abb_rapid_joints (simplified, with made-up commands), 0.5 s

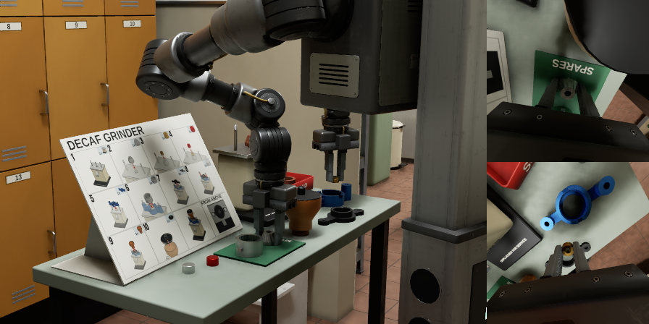R joints 90 27 -125 120 -58 -17 13, 398 -214 91, 0 0 -100, -27 -96 0, 21. L joints 72 7 -122 117 -67 -31 126, 299 98 18, 0 0 -100, -96 -29 0, 38. Torso joints 792. Base. Camera -814 1095 510, 75 -62 -21, -64 -77 0
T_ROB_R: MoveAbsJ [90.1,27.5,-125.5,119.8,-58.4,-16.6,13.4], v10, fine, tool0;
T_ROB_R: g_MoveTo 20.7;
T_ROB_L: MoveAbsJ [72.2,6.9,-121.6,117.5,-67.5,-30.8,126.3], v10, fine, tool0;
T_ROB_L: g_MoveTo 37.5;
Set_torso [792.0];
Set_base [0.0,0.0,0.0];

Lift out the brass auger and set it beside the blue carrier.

T_ROB_R: MoveAbsJ [79.1,28.7,-125.5,111.0,-54.2,-22.5,1.3], v150, fine, tool0;
T_ROB_R: g_MoveTo 14.9;
T_ROB_L: MoveAbsJ [72.0,7.0,-121.6,117.3,-67.3,-30.9,126.0], v10, fine, tool0;
T_ROB_L: g_MoveTo 31.6;
Set_torso [793.3];
Set_base [0.1,0.0,0.0];
